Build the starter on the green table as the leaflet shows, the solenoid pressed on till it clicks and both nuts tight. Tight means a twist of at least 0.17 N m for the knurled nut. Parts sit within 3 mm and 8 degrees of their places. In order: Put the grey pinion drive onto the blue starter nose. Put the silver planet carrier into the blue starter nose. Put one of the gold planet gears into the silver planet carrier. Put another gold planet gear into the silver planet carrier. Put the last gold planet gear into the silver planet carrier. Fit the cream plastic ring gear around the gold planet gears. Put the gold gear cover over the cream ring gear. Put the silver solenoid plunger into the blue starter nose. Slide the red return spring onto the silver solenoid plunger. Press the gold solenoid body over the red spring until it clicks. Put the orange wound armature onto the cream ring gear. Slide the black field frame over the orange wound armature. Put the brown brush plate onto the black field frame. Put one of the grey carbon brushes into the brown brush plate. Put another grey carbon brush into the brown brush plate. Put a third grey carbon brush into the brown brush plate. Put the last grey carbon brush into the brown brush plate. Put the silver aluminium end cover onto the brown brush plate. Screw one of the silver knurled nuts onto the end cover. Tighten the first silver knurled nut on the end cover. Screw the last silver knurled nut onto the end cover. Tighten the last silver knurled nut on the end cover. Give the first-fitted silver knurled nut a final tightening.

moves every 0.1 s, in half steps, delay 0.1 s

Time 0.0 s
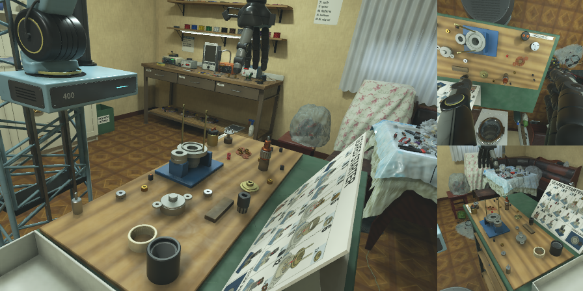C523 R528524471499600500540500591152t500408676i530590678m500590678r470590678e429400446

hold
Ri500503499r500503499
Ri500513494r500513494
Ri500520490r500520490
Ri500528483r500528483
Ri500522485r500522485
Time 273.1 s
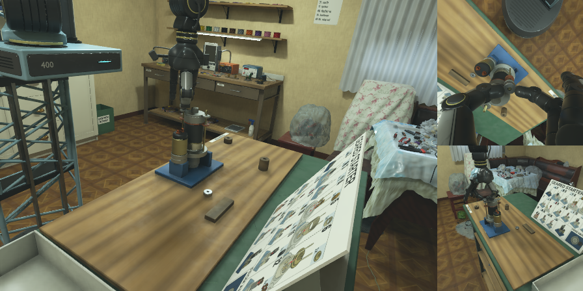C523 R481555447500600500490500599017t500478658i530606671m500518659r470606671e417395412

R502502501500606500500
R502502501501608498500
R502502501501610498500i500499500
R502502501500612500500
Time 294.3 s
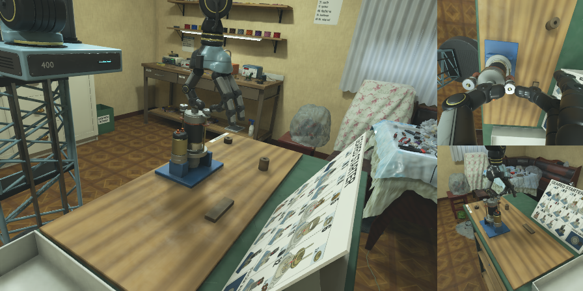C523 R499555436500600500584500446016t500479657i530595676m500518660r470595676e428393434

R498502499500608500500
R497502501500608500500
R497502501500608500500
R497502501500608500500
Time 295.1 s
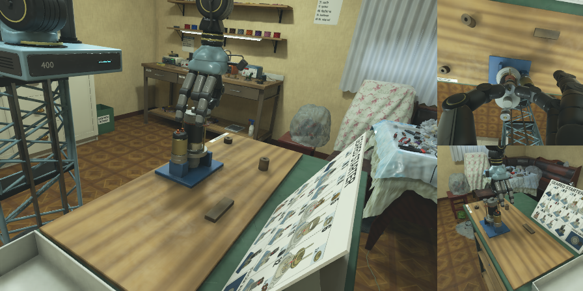C523 R499555436500600500449500414016t500479657i530595676m500518660r470595676e432392451

R498502503500608500500
R498502503500608500500
R498502503500608500500
R498500503500584500500
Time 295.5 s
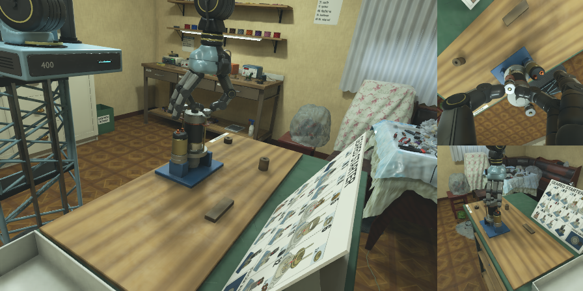C523 R498555436500600500404500474016t500479657i530595676m500518660r470595676e434392460

R500500504500544500500
hold
hold
Rt500504498i500499500m500494498
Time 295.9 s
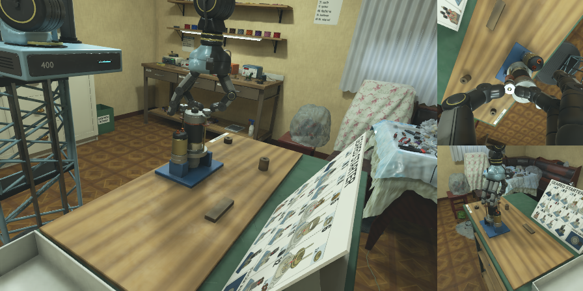C523 R498555436500600500400500502016t500479658i530595676m500518660r470595676e435393466

Rt500501499i500499500m500498499
R498500503t500499500i500501500m500501500
R498500503500494500500i500501500
R497500501500458500500t500499500m500502500
R498500499500418500500t500498500m500502500e490494459
R499500497500396500500t500498500m500502500
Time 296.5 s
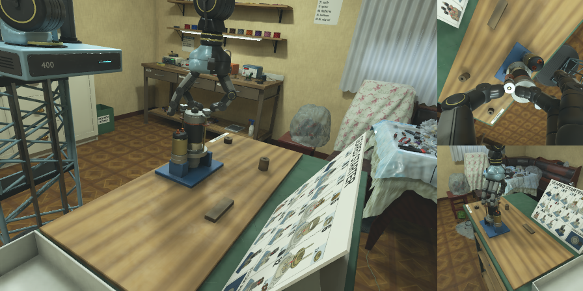C523 R498555436500600500400500491018t500477658i530596676m500519660r470595676e435393465

R502500497500394500500
R503500499500394500500i500514493m500501500r500514492
R501500498500394500500t500500501i500517491m500501500r500517491
R499498497500394500500t500501500i500519488r500517490
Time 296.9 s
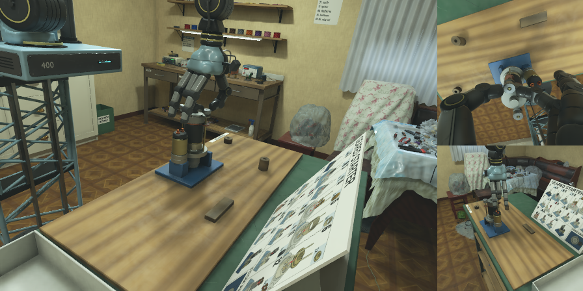C523 R498555436500600500441500420022t500476658i530602673m500521660r470601673e432392453

R501498498500394500500t500501500i500515489r500515490
R502500501500394500500i500512490r500513490e490502450
R502500501500394500500i500509493r500510492
R501500498502394501500
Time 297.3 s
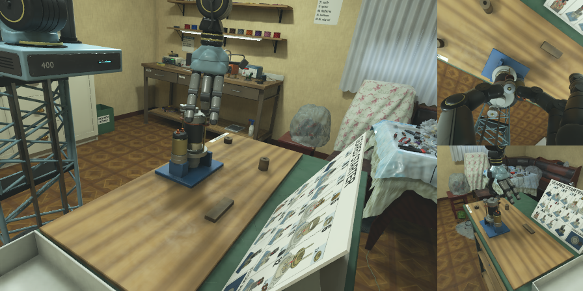C523 R499555436500600499513499401022t500476658i530621660m500521660r470621660e430392444

R500500500502394501500
R502500501500394500500
R500500500500394500500r500501499
R499500502500394500500
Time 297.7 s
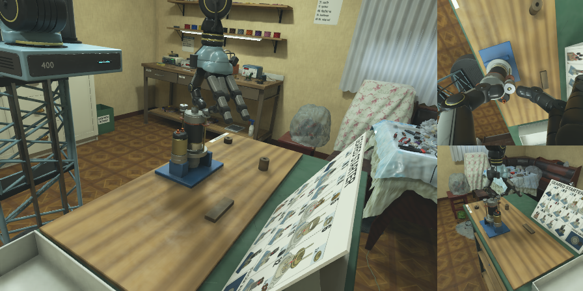C523 R499555436500600500572500431022t500476658i530625657m500521660r470624658e429393437

R500502500500394500500
R500500500500394500500e492512448
R499500502499394502500
R499500502499394502500
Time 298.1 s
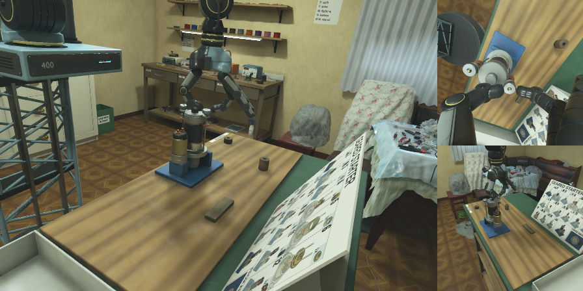C523 R499555436500600500600500500022t500476658i530625657m500521660r470625657e427394428

R499500502500396500500
R500500500500396500500e490520443
R498502499500394500500
R500502500500394500500
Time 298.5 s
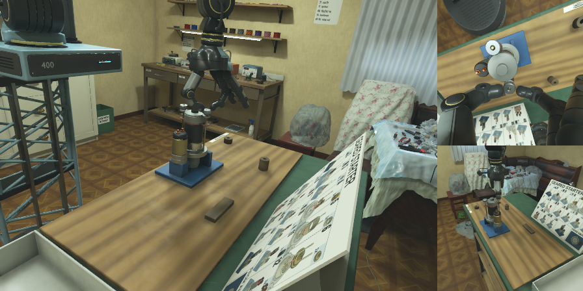C523 R499555437500600500572500569022t500476658i530625657m500521660r470625657e426397418

R499500502499396502500
R497500501499398502500
R498500499502398501500
R498500499502400501500e490534438
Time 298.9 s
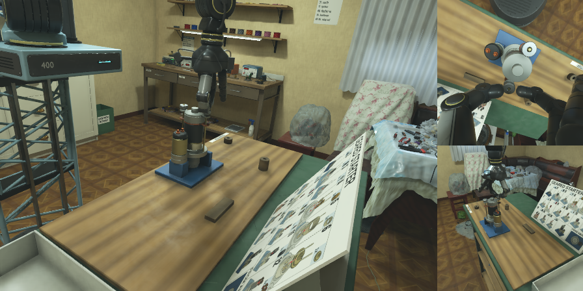C523 R498555437500600499505501600022t500476658i530625657m500521660r470625657e424402407

R498500499500422500500
R500502500500460500500
hold
R499500502500500500500
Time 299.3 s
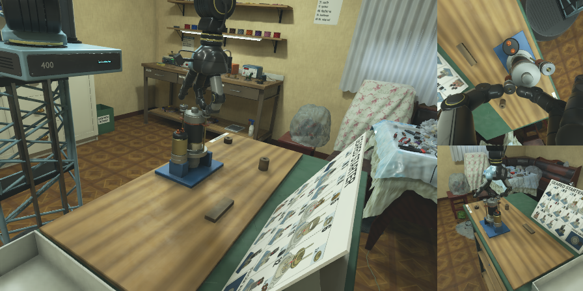C523 R498555436500600500453500588022t500476658i530625657m500521660r470625657e422407398

hold
Rt500503500m500497500
Rt500505500m500495500
Rt500501500
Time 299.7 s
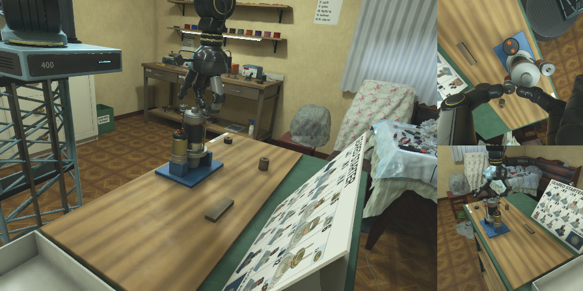C523 R498555437500600500453500588021t500477658i530625657m500521660r470625657e422407398

Rt500499500m500495500
Rt500501499m500498499
Rt500504498i500498502m500496498r500496504
Rt500506497i500493506m500494496r500493506
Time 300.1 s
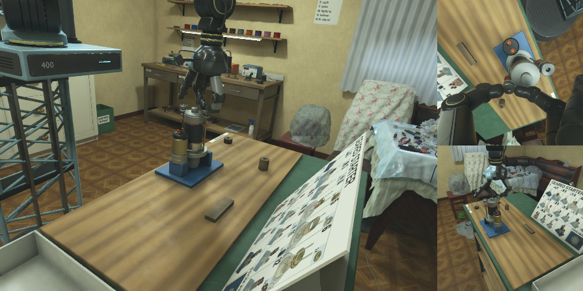C523 R498554437500600500453500588018t500476658i530625657m500517660r470625657e422407398

Ri500492507r500493506
R500500500500522500500t500507497i500492507m500493496r500492506
R502500501500560500500i500492506m500493497r500492506
R502500501500590500500i500492506r500492506
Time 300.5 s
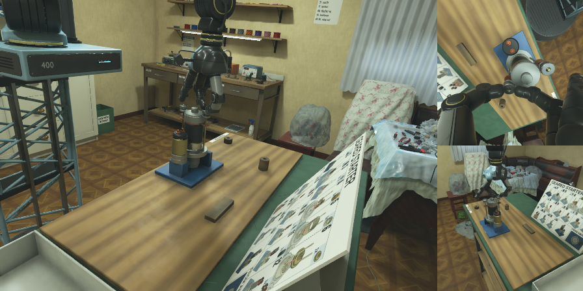C523 R498555437500600500457500590017t500477658i530617663m500518660r470617663e422406399

R502500501500602500500t500506498i500493505r500492505e508474552
R502500501500604500500i500494504r500492505
R503500499500604500500t500506497i500497502r500492505
R503500499500604500500i500498501r500492505
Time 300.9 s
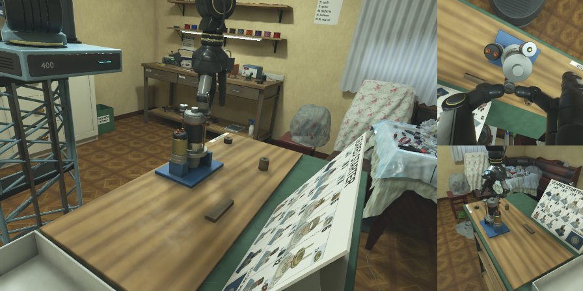C523 R498555437500600500524500597017t500478658i530609670m500518660r470607670e424401409

R503500499501606498500
R501500498500606500500i500498501
R501500498500606500500i500497502e509484547
R501500498500606500500
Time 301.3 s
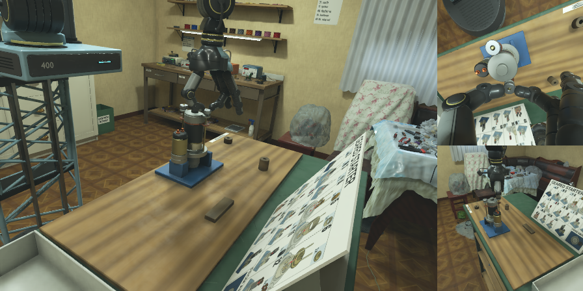C523 R499555436499600500589500545017t500478658i530606671m500518660r470600675e427396423

R499500497500606500500
R499500497500606500500
R499500497500606500500
R499500497498606499500i500501499m500492496
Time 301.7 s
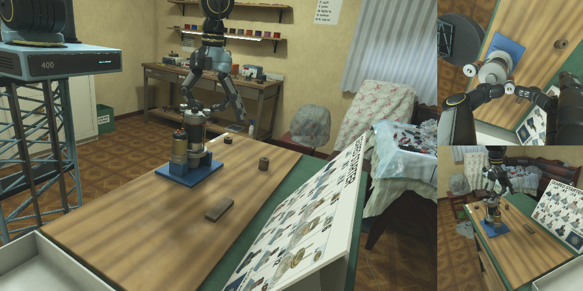C523 R499555436500600501598501480017t500478658i530604673m500518660r470600675e428394430

R499500497500606500500e507492542
R498500499500606500500
R498500499500606500500i500498501
R497500501500606500500
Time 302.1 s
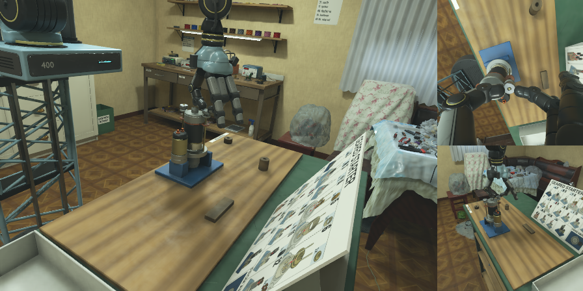C523 R499555436500600501557501418016t500478658i530604672m500517660r470600675e430392439

R499500502500606500500i500496502
R497500501500606500500e506498541
R497500501500606500500
R497500501500606500500i500497501
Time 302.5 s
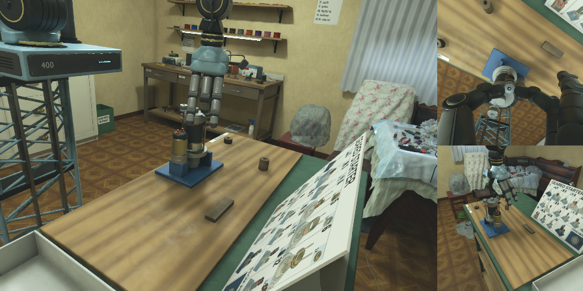C523 R498555436500600501484501401016t500478658i530601674m500518660r470600675e431392448

R499498502500606500500
R499498502500606500500i500497501
R499500502500606500500i500496501
R499500502499606502500e509504543
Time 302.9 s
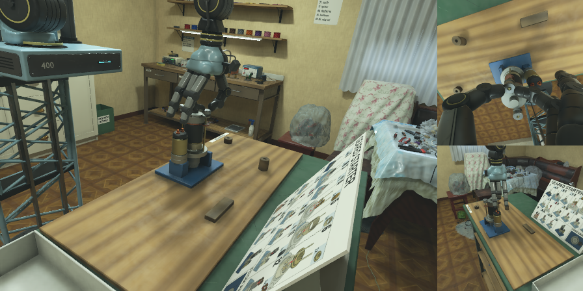C523 R498555436500600501420501440016t500478658i530598675m500517660r470600675e433392457

R499498502499600502500
R499498502500564500500
R499500502500524500500
hold
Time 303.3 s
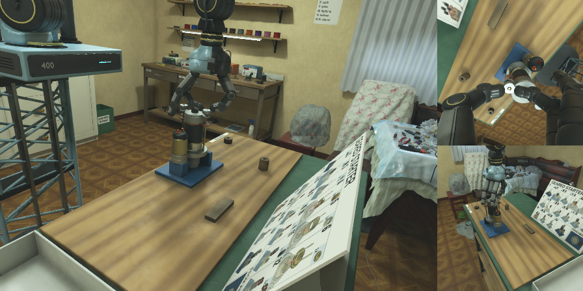C523 R498555436500600500400500501016t500478658i530594676m500517660r470600675e435393465

hold
R498498499t500504498m500494498
R498498499500500500500t500501499m500498499
Rt500499500m500501500
R500500500500492500500
